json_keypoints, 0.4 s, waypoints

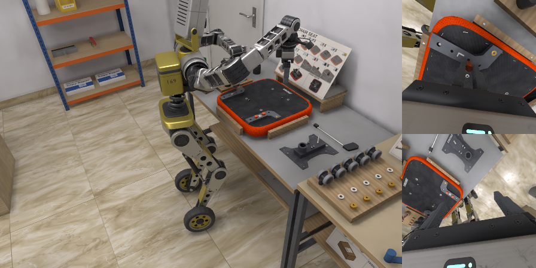R 392 -361 439, 0 0 -100, -38 -93 0, 110. L 324 103 140, 0 0 -100, 86 51 0, 16. Base. Camera -192 -1509 1127, 13 77 -62, 97 -22 -7
{"right": {"points": [391.8, -361.2, 559.4, 416.6, -300.7, 439.6, 367.4, -421.0, 439.2]}, "left": {"points": [323.2, 103.0, 260.2, 339.2, 112.8, 140.3, 307.9, 94.2, 140.1]}, "base": [0.0, 0.0, 0.000]}

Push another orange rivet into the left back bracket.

{"right": {"points": [391.7, -361.0, 559.5, 416.5, -300.5, 439.8, 367.3, -420.7, 439.3]}, "left": {"points": [322.8, 102.5, 257.2, 331.7, 107.7, 137.2, 314.5, 97.5, 137.2]}, "base": [-0.1, 0.0, 0.000]}
